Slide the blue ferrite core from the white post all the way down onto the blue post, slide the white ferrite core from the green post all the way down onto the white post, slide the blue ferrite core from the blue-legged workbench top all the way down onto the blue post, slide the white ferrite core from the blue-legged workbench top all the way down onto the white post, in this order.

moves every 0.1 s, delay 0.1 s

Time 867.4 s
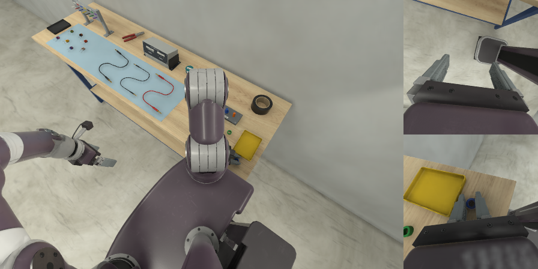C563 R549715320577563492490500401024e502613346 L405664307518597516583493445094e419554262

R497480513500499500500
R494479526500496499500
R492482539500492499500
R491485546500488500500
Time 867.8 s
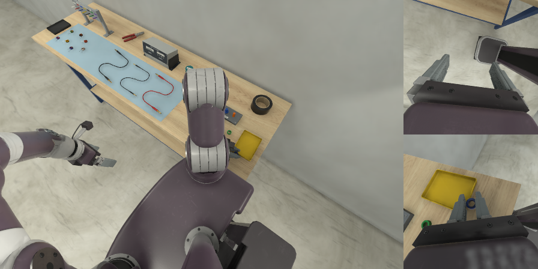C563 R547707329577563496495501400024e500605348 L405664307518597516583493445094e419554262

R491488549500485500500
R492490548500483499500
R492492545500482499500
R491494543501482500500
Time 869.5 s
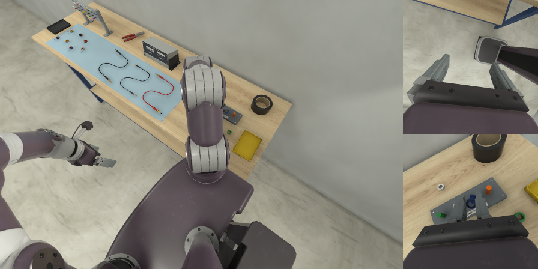C563 R534703393564563544557500418024e498598355 L405664307518597516583493445094e419554261

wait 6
R502499500
R504499501
R505499501
R505499501
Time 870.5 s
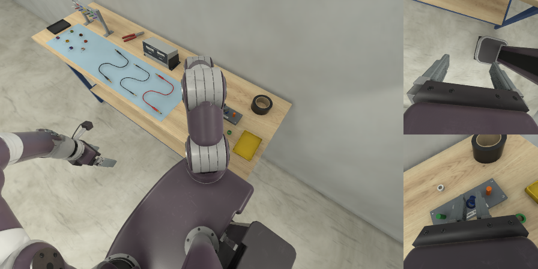C563 R535703394564563544557500418024e498598355 L405664307518597516583493445094e419554261

R505499501
R505498501
R505498501
R505498502
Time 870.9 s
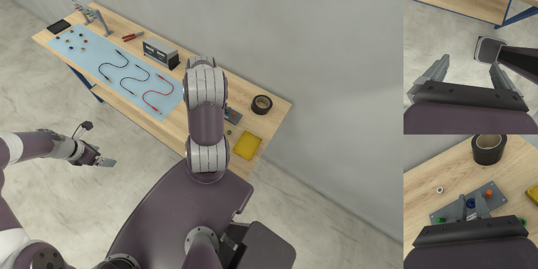C563 R537703395564563544556500417024e500598356 L405664307518597516583493445094e419554261

R505499502
R504500501
R503501500
R501503499
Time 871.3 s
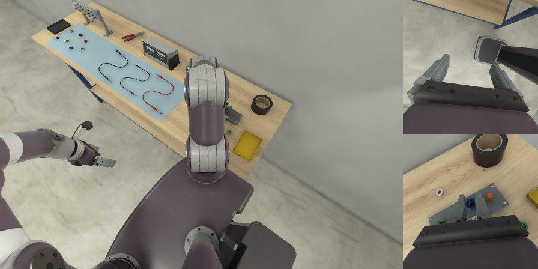C563 R539703396564563544557500417024e502599356 L405664307518597516583493445094e419554261

R500504499
R500504499
R500504499
R500505499
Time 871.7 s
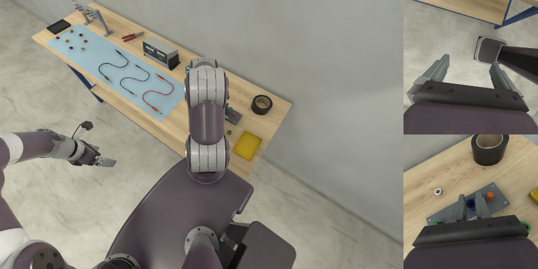C563 R539706396564563544556500417024e502601356 L405664307518597516583493445094e419554261

R500505498
R500504498
R500504498
R500505498
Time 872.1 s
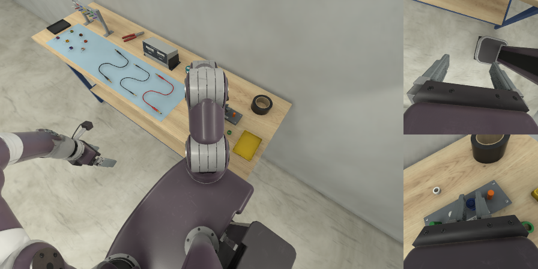C563 R539708396564563544556500417024e502603357 L405664307518597516583493445094e419554261

R500505499
hold
R500500498
hold
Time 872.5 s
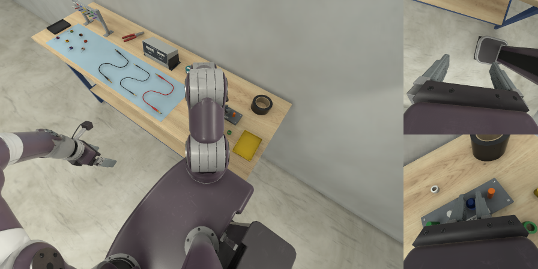C563 R539710396564563544557500418024e502605357 L405664307518597516583493445094e419554261

hold
R500499499500500500514
hold
hold
hold
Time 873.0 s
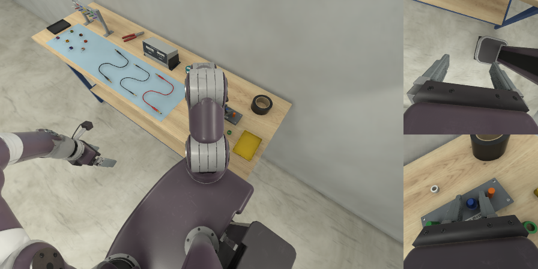C563 R539710396564563544557500418038e502606357 L405664307518597516583493445094e419554261

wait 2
R499492498
R496485500500499500500
R492479510499495501500
R489475521497490502500
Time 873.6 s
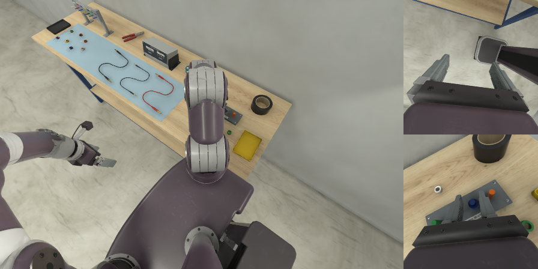C563 R537706397563563545558500419038e501602357 L405664307518597516583493445094e419554261

R490481531496486503500
R492492537496484504500
R494503540497485504500
R497510538497486504500
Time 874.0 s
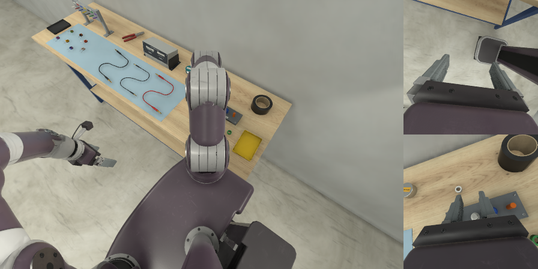C563 R533701412549569553574499432038e504595358 L405664307518597516583493445094e419554261

R499512528498490503500
R500512516
R500508507500498501500
R501504502
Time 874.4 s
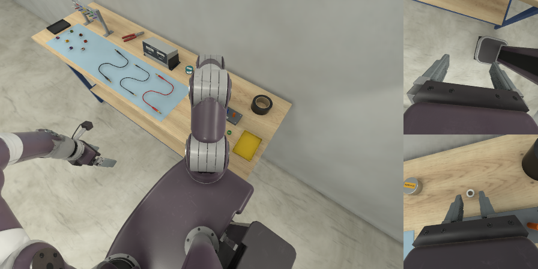C563 R532706422541572556581499441038e507601360 L405664307518597516583493445094e419554261

hold
hold
hold
hold
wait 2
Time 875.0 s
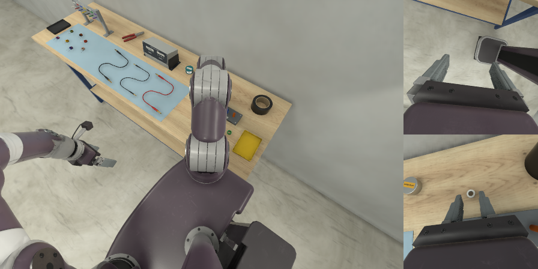C563 R533707423540572556581500442038e508602361 L405664307518597516583493445094e419554261

hold
R502502502
R505506506
R508511511
R510514514
R508513511501500500500
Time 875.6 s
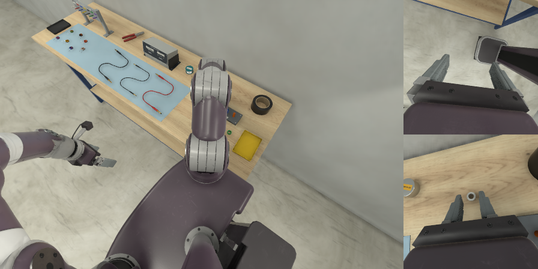C563 R535711426540572556581500442038e509606362 L405664307518597516583493445094e419554261

R505510506
R502505502
R501502500
hold
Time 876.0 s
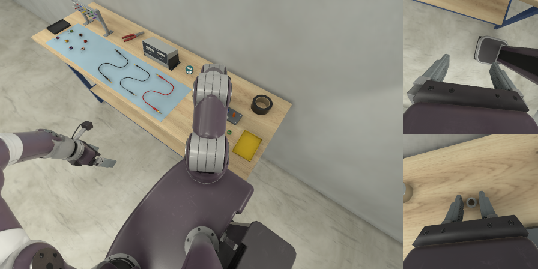C563 R537716430540572556581500442038e510613363 L405664307518597516583493445094e419554261

hold
hold
R500498499500500500462
hold
hold
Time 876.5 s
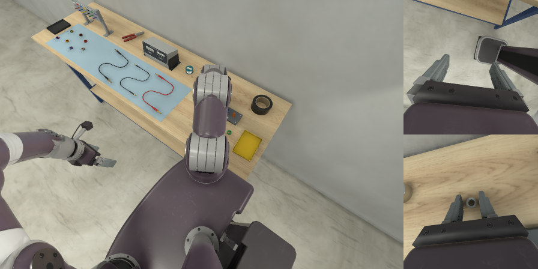C563 R537716430540572556581500442033e511614363 L405664307518597516583493445094e419554261

hold
R500496498
R500490498
R498485492
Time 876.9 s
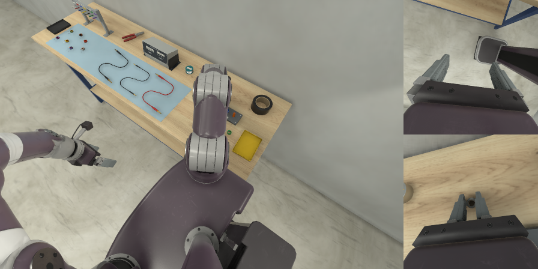C563 R537715430540572556581500442024e510613363 L405664307518597516583493445094e419554261

R493481482
R488480470
R484481459
R482483454
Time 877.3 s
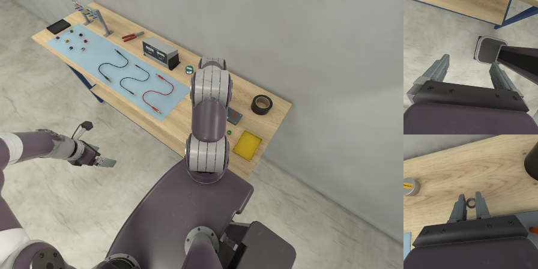C563 R533707420540572557581501442024e509603360 L405664307518597515583493445094e419554261

R482486454
R485492460
R489497470
R493500480
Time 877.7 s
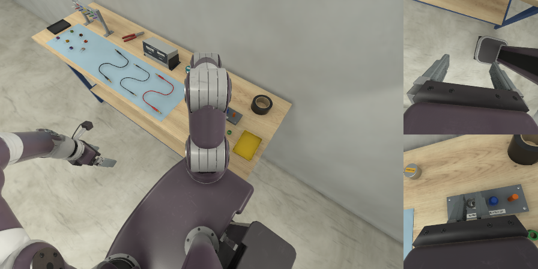C563 R526702403540572557581500442024e503593354 L405664307519597516583493445094e419554262

R496501489
R499501495
hold
hold
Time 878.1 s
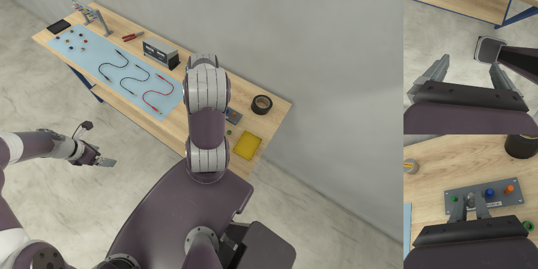C563 R525703399540572556581500442024e501593352 L405664307518597516583493445094e419554261

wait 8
R502498502
R503498504
R503499503
R503499503
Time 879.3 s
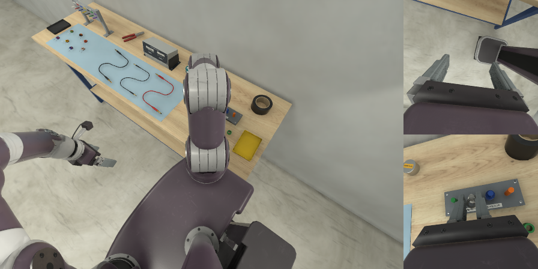C563 R525703400540572556581500442024e502593352 L405664307518597516583493445094e419554261

R503499503
R503499503
R503499503
R504499503
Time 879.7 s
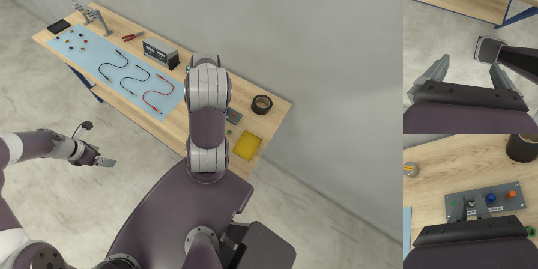C563 R526703402540572556581500442024e503594353 L405664307518597516583493445094e419554261

R503499503
R502501502
R501503500
R500504498
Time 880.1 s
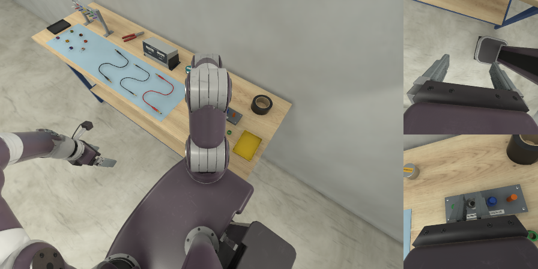C563 R528703404540572556581500442024e504594354 L405664307518597516583493445094e419554261

R500504498
R500504499
R500504499
R500504498
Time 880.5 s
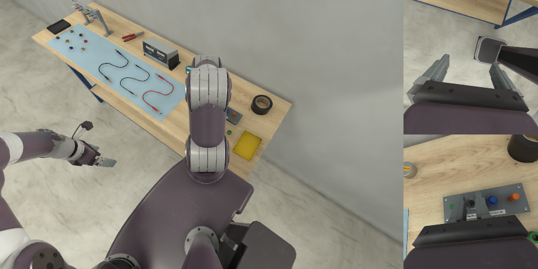C563 R528706404540572556581500442024e504597354 L405664307518597516583493445094e419554261

R500504499
R500504499
R500504499
R500504499
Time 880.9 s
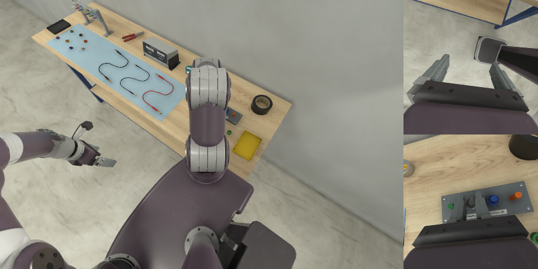C563 R528708404540572556581500442024e504599354 L405664307518597516583493445094e419554261

R500503499
R500501498
hold
hold
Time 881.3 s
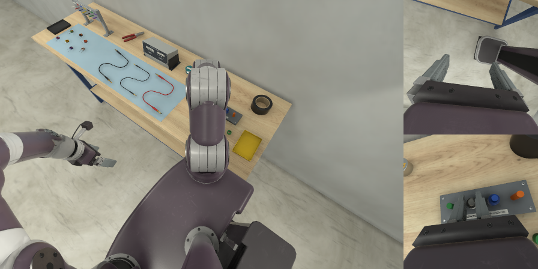C563 R528710404541572557581500442024e504601355 L405664307518597516583493445094e419554261

R500500499500500500514
hold
hold
hold
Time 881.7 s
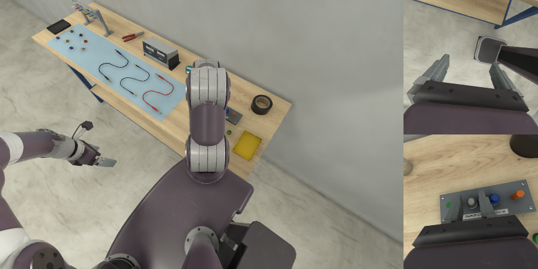C563 R528710404541572557581500442038e504601355 L405664307518597516583493445094e419554261

hold
hold
R499493497
R498486495
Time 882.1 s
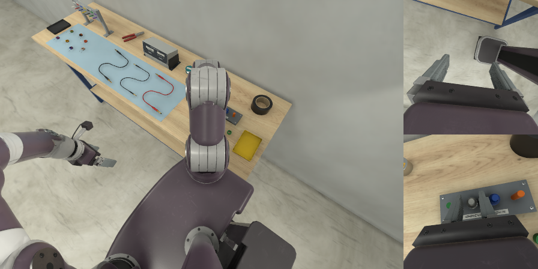C563 R528710404541572557581500442038e504601355 L405664307518597516583493445094e419554261

R494475490e496475497 Le500501500
R490467485500500500540
R487465481500500500540
R486468478500500500540
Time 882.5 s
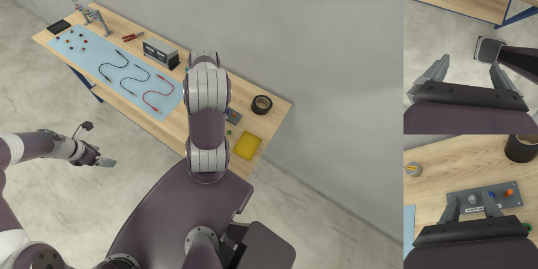C563 R524699399540572557582500442067e502591352 L405664307519597515583493445094e419554261

R488476481500501500516
R491486486
R495493492
R498496496
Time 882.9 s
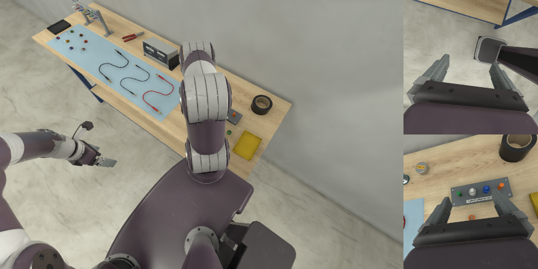C563 R519690392541572557581500442094e497580347 L405664307518597516583493445094e419554262

hold
hold
hold
hold
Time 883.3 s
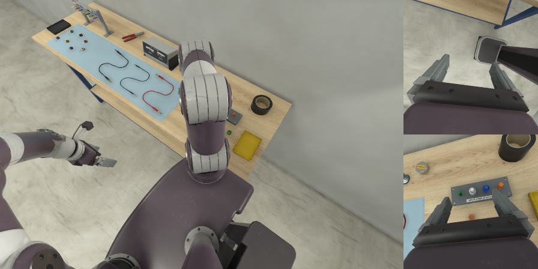C563 R519689392541572556581500441094e497579346 L405664307518597516583493445094e419554261

hold
hold
hold
hold
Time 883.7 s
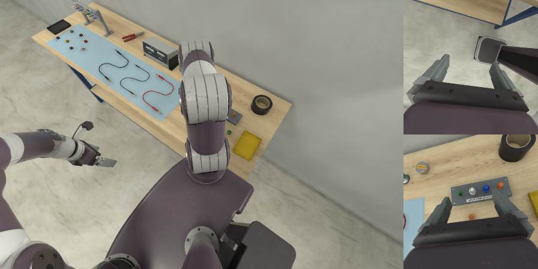C563 R519689392541572556581500441094e497579346 L405664307518597516583493445094e419554261

hold
hold
hold
hold
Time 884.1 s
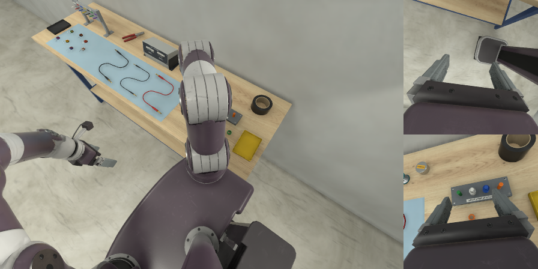C563 R519689392541572556581500441094e497579346 L405664307518597516583493445094e419554261

done
